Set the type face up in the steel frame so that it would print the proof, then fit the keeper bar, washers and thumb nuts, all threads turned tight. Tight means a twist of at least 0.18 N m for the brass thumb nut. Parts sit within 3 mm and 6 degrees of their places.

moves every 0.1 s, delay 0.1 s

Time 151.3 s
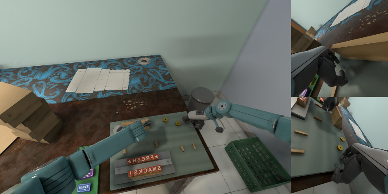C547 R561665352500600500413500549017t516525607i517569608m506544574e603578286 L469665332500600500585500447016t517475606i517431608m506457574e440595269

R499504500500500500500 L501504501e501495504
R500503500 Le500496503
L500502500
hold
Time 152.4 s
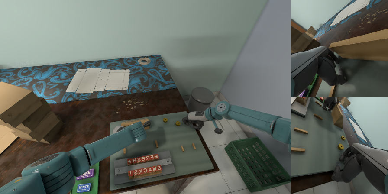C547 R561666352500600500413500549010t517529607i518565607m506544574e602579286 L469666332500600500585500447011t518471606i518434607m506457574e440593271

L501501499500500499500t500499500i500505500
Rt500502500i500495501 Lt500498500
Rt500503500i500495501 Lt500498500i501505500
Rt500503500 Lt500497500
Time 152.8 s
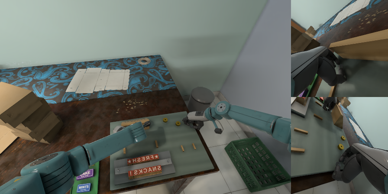C547 R561666352500600500413500549006t517531607i518560608m506544574e602579286 L469666332501600501585500447006t518469606i518438607m506457574e440593271

Rt500503500i501494500 Lt500497500i501505500
Rt500500499i500498499 Lt500498500i499500500
Rt501502498i501496498m500500499 Lt500500499i500502499
Rt501505497i501495496m500500497 Lt500498498i500504498m500500498
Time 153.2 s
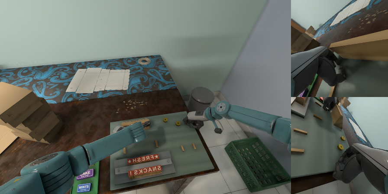C547 R561666352500600500413500549005t517531607i518559608m506544574e602579286 L469666332501600500585500447004t517467607i518439608m506457574e439593271

Ri501494497 Lt501496497i501506497m500500497
Rm500500497 Li501505498m500500497
Rm500500497 Lt500495498i501506498m500500497
Rm500500497 Lt500495498m500500497
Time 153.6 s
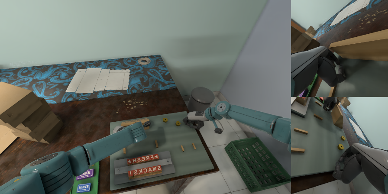C547 R561666352500600500413500549005t518532607i518560608m506544570e602579286 L469666332501600500585500447004t518468606i518440607m506457570e439593271

Lm500500497
R500500500m500500497 L501500500m500500497e500497502
R500497499 L501497499e497496504
R500492499 L500491499m500500497
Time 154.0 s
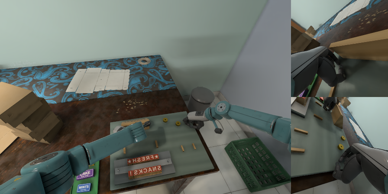C547 R561665351500600500413500549005t518532607i518559608m506544566e603578286 L469665332501600500585499447004t518468606i518440608m506456567e439592272

R496488496499503498500m500500497 L499485496500502500500t500496498m500500497
R488485488497507496500 L500480489500504500500t500498498i501504498
R483486481496510494500 L499481481500506500500t500498499i501503499m500499499
R480490476495512494500m500501499 L499486475500507500500i501503498m500499501
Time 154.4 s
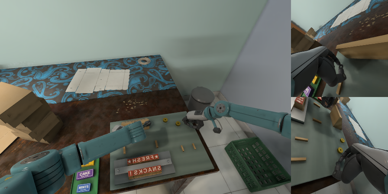C547 R557660347506600497417507556005t518532607i518559608m507544564e607571286 L469658327501600501582500443004t518468606i518440608m506456564e431593271

R479494474495514495500e505494498 L499490471500508500500i501504498
R477496473495515495500e502507492 L499492469499509500500t500497498
R472496466495519495500e500515489 L499494463499511501500t500496498i500505498m500500499
R467496459496523496500e498519489 L500495456500513501500t500495497
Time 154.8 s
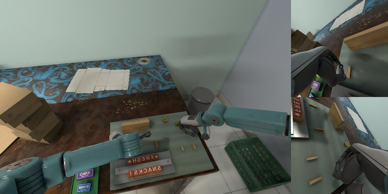C547 R547658334512598487433517572005t518532607i518559608m506545563e609572284 L468655314500600500574500432005t518468607i518440608m506455565e421595267

R465495456500525499500 L499498451500514500500i501506497m500500498
R465496455504525502500 L499502453499513500500e478504485
R466497455508524504500 L500506466499510500500e487502490
R469498458510523504500 L500508480500506500500e493502493
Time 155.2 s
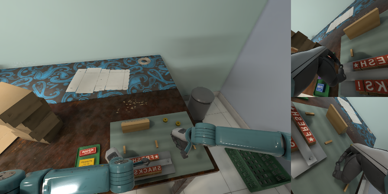C547 R533656315506599488462513591005t518532607i518559608m506545563e607583277 L468655296500600501560500420005t518468606i518440608m506455563e412596261

R474499466510519504500 L500507491t500496498
R481501475509513503500 L500505497t500498499i500504498
R490503486506507501500 L500502500499500500500m500500501
R496503494502503500500 L501501501
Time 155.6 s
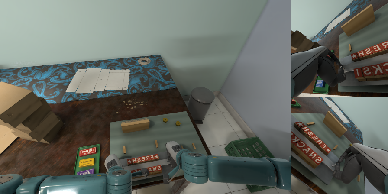C547 R524656304500600500481500598005t518532607i518559608m506545563e601594270 L468657293500600500558500419005t518468607i518440608m506455563e412597259

R499502499 Li501503498m500500502
R499501500500500500500 L500500501m500500502
Lm500500502
hold
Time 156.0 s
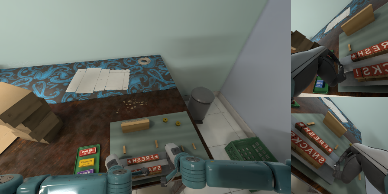C547 R524657303500600500482500598005t518532607i518559608m506545563e600594269 L468657293500600500558500419005t518468607i518440608m506456565e412597259

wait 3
Rt499505497 L500500499
R500501500
R500502500 L500501500
R500502501 L499502500
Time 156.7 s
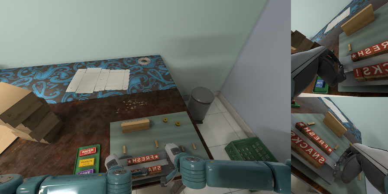C547 R524657303500600500482500598005t518532607i518559609m506545563e600594269 L468657293500600500558500419005t518468607i518440608m506455566e412597259

R501502501t499502498i501495498 L499502500
R501501502t499501498i501497498m500500501 L499502500
R500501501m500500502
R499501500m500500503 L500501499
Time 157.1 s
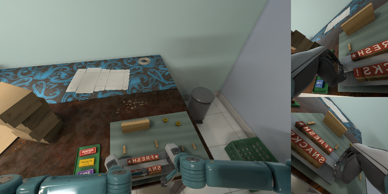C547 R524658304500600500482500598005t517532606i518559608m506545564e600595269 L468658293500600500558500419005t518468607i518440608m506455566e412597259

L501500499
R500500499 L501500500
R501500499 L501500501
L500500502
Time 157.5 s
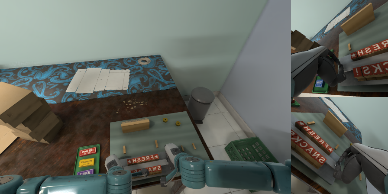C547 R524658304500600500482500598005t517532606i519559608m506545566e600595269 L468658293500600500558500419005t518468607i518440608m506455566e412597259

L500500501
R500501501 L499501500
hold
hold
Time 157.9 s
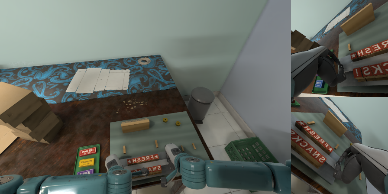C547 R524658304500600500482500598005t517532606i519559608m506545566e600595269 L468658293500600500558500419005t518468607i519440608m506455566e412597259

hold
hold
R499501500 L500501500
R499503500 L500503500
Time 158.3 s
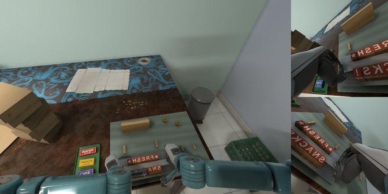C547 R524658304500600500482500598005t517532606i519559608m506545566e600595269 L468658293500600500558500419005t518468607i519440608m506455566e412597259

R500504500 L500504500
R500504500 L500505500
R500505500 L500505500
R500504500 L500504500
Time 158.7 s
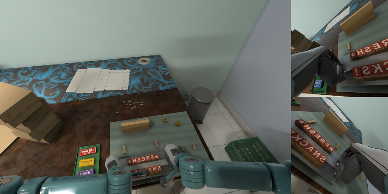C547 R524660304500600500482500598005t517532606i519559608m506545566e599595269 L468660293500600500558500419005t518468607i519440608m506455566e412598258

R500503500 L500503500
R500502500t501501499m500499501
hold
hold
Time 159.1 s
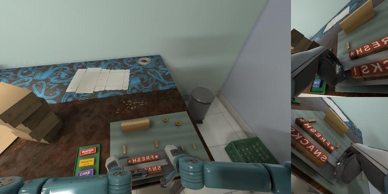C547 R524661304500600500482500598005t517532606i519559608m506544567e599595269 L468661293500600500558500419005t518468607i519440608m506455566e412598258

Rt500501500i500498500 Lt500499499i500502499
Rt499500500i500500501m500501499 Lt500500501i500501500
Rt499499500i500501500 Lt500501500i500499500
Rt500498500i500502500 Lt500502500i500498500
